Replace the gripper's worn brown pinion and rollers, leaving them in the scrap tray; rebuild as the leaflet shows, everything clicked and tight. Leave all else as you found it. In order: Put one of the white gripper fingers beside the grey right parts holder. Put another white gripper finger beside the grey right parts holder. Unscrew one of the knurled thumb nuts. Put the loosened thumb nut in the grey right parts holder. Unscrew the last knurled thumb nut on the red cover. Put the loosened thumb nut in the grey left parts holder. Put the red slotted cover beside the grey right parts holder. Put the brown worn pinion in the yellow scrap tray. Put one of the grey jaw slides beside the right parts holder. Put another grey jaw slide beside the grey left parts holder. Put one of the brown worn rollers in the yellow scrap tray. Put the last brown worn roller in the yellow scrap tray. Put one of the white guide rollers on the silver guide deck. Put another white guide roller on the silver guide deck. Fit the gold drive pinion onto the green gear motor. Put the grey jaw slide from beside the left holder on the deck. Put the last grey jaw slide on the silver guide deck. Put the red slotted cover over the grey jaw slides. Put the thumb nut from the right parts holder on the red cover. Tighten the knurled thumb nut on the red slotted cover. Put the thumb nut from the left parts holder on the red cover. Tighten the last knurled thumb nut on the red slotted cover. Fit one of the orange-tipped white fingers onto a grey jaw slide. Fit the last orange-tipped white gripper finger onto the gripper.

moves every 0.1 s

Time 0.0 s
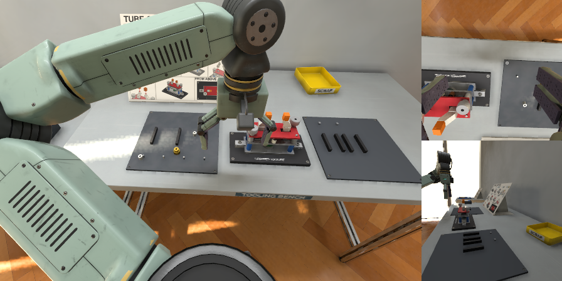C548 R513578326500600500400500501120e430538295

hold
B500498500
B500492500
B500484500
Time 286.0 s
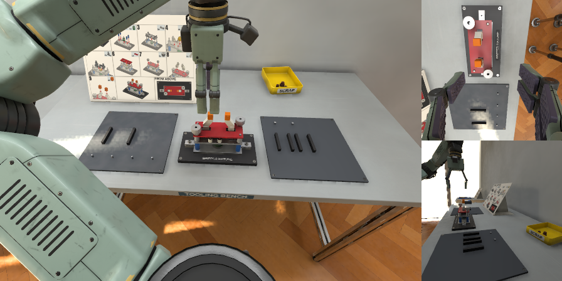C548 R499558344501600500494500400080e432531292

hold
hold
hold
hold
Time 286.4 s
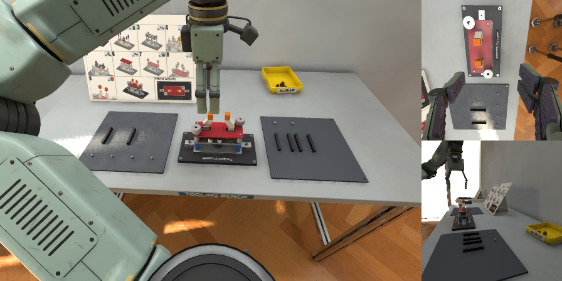C548 R499558344501600500494500400080e432531292

hold
hold
hold
hold
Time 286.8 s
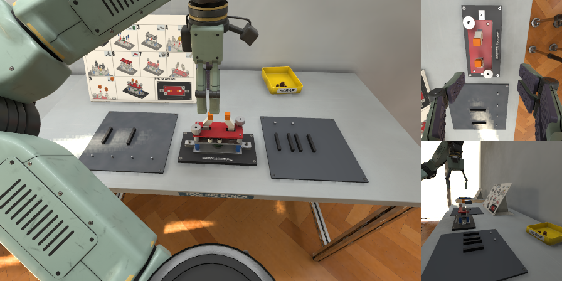C548 R499558344501600500494500400080e432531292

done
